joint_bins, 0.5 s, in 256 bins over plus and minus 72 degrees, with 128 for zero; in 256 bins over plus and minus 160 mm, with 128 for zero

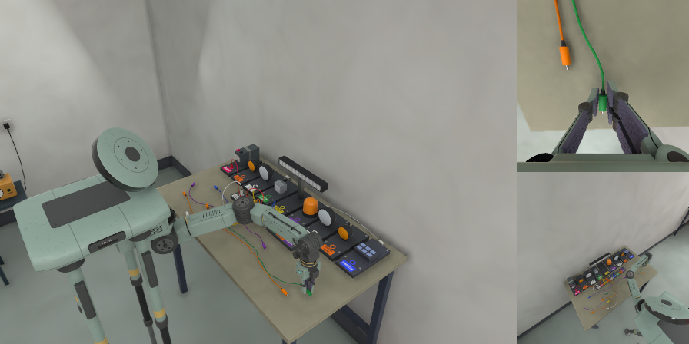R joints 17 101 87 70 -99 -97 5, 602 -489 47, 0 1 -100, 100 -5 0, 12. Torso joints 616. Base. Camera -169 -1246 1301, 49 68 -55, 81 -59 -1

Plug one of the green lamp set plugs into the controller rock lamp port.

121 136 124 130 126 114 165 1 128 128 128 128
